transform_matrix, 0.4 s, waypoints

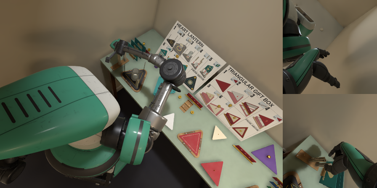R 582 32 137, 28 -19 -94, 59 81 1, 18, tips 15 24 124, 15 70 126, 6 44 74, -10 40 66, -21 39 59. L 223 304 240, 53 65 54, 3 62 -78, 96, tips 15 12 123, 21 -106 124, 4 -106 125, -13 -107 122, -28 -104 102. Base. Camera -22 -181 945, 40 0 -92, 23 -97 10
right matrix: -0.761 0.586 0.278 0.582 0.553 0.810 -0.193 0.032 -0.338 0.007 -0.941 0.137; gripper: 0.018; thumb: 0.015 0.024 0.124; index: 0.015 0.070 0.126; middle: 0.006 0.044 0.074; ring: -0.010 0.040 0.066; little: -0.021 0.039 0.059
left matrix: 0.847 0.030 0.531 0.223 -0.431 0.623 0.653 0.304 -0.312 -0.781 0.541 0.240; gripper: 0.096; thumb: 0.015 0.012 0.123; index: 0.021 -0.106 0.124; middle: 0.004 -0.106 0.125; ring: -0.013 -0.107 0.122; little: -0.028 -0.104 0.102
base: 0.000 0.000 0.000

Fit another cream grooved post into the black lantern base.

right matrix: -0.758 0.593 0.271 0.580 0.558 0.805 -0.202 0.031 -0.338 -0.002 -0.941 0.102; gripper: 0.017; index: 0.015 0.069 0.125
left matrix: 0.847 0.030 0.531 0.223 -0.431 0.623 0.653 0.305 -0.311 -0.782 0.541 0.240
